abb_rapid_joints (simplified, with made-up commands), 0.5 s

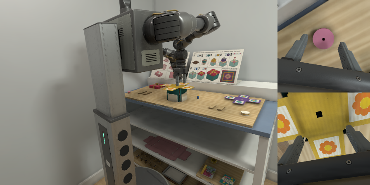R joints 97 2 -114 96 -65 4 87, 480 -29 150, 0 0 -100, 99 12 0, 89. L joints 86 5 -129 49 -42 17 -69, 700 141 71, 20 -14 -97, -57 -82 0, 64. Torso joints 812. Base. Camera -465 -725 416, 59 76 -27, 78 -62 -8
T_ROB_R: MoveAbsJ [96.8,1.5,-114.2,95.6,-65.5,4.4,86.8], v10, fine, tool0;
T_ROB_R: g_MoveTo 88.8;
T_ROB_L: MoveAbsJ [86.3,5.3,-128.8,49.2,-42.3,16.7,-68.8], v10, fine, tool0;
T_ROB_L: g_MoveTo 64.3;
Set_torso [811.6];
Set_base [0.0,0.0,0.0];

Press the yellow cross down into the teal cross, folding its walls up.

T_ROB_R: MoveAbsJ [93.8,-4.6,-116.3,89.0,-63.5,4.3,86.9], v100, fine, tool0;
T_ROB_R: g_MoveTo 34.1;
T_ROB_L: MoveAbsJ [86.3,5.1,-128.8,48.9,-42.5,16.9,-68.8], v10, fine, tool0;
Set_torso [810.2];
